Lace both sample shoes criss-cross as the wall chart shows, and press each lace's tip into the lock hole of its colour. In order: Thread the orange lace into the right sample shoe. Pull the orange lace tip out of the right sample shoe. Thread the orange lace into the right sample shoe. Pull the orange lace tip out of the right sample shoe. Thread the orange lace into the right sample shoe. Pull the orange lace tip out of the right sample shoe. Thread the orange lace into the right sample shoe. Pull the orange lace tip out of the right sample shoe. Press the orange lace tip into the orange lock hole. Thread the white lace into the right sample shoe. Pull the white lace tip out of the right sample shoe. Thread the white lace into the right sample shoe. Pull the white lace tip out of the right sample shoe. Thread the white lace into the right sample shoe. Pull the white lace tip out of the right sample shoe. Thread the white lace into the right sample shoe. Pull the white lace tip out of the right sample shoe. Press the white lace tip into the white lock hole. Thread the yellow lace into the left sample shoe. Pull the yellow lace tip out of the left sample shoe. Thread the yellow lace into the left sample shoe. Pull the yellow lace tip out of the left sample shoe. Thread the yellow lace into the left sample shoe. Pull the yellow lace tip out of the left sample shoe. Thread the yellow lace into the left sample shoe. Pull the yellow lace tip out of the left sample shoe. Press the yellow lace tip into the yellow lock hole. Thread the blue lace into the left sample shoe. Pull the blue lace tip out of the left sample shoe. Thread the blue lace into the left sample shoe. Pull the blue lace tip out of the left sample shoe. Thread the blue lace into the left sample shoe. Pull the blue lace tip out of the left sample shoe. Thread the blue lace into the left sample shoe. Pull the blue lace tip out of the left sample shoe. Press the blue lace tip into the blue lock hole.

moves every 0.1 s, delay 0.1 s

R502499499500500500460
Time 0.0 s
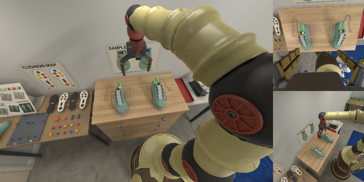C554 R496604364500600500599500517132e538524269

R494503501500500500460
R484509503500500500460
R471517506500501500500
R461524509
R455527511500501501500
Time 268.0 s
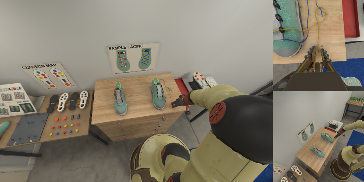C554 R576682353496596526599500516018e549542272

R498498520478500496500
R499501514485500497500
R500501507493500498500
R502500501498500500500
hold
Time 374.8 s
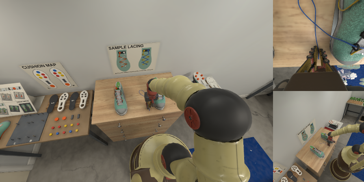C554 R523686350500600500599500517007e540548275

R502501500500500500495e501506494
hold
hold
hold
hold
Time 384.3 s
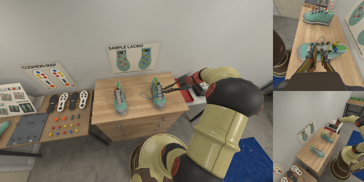C554 R554657370429570508485474595013e561554288

hold
hold
R504504501498497507500
R506508502496495513500
R508512503496494517500
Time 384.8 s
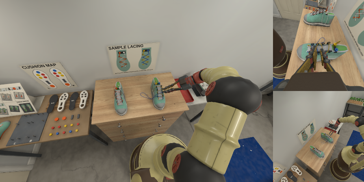C554 R556659370423564503484475596013e565558294

R507511503497494516500
R504510501497495513500
R500507501498496510500
R496505500
R495504499500500502500
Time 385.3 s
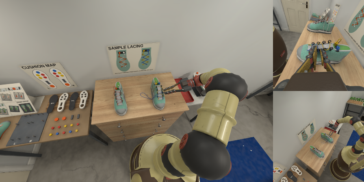C554 R556663371412547494481476595013e574568306

R496502498
hold
hold
hold
hold
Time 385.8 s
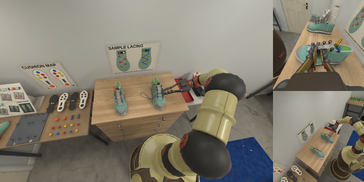C554 R555664371412547494481476595012e574568306

hold
hold
hold
hold
hold
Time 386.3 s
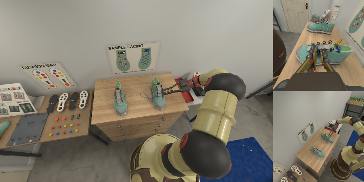C554 R555664371412547494481476595012e574568306

hold
hold
hold
hold
R502499499500500500494
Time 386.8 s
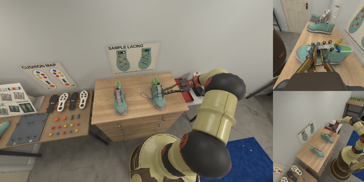C554 R555664371412547494481476595012e574568306

R502499500500500500494
R504498500500500500488
R506496500
R509496501
R512498502
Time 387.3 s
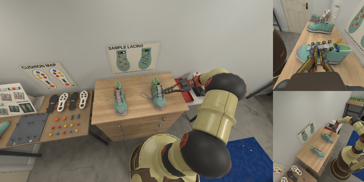C554 R557663371412547494481476595000e575568306

R515499503
R517498504
R512498502
hold
R501499499
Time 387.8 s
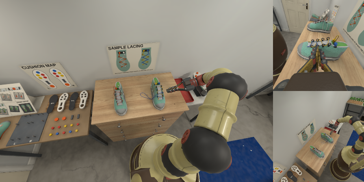C554 R562663373412547494481476595000e577569307

hold
hold
R497495497501502495514
R492491495503504490512
R488488493503504487500
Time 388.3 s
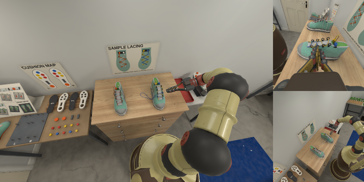C554 R560661372415552498482476595000e573565303

R489490493503504487500
R490490495503505488500
R490490495503505489500
R493493496502503491500
R497496498501501495500
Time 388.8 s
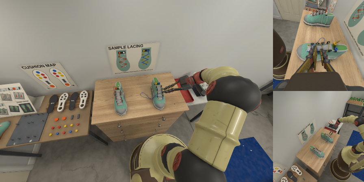C554 R555657370427568507485474595012e562555289

R500499499500501498500
hold
hold
hold
hold
R504502500499496505500
